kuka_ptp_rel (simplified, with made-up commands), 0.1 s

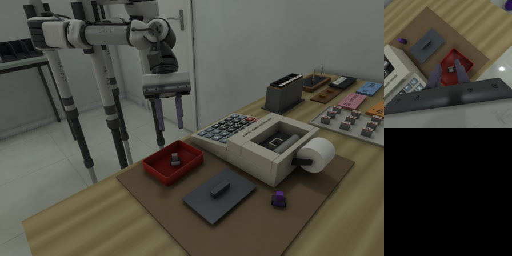R joints 109 95 -89 121 60 -76 -107, 589 -421 126, 33 -50 -80, -83 -56 1, 33. Torso joints 597. Base. Camera 856 -835 397, -40 77 -50, 90 43 -5

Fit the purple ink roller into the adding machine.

PTP_REL {A1 -0.13, A2 -0.06, A3 -0.12, A4 -0.22, A5 -0.03, A6 0.06, A7 -0.08}
SET_base({forward 4.9, left -4.9, turn_left 0.00})
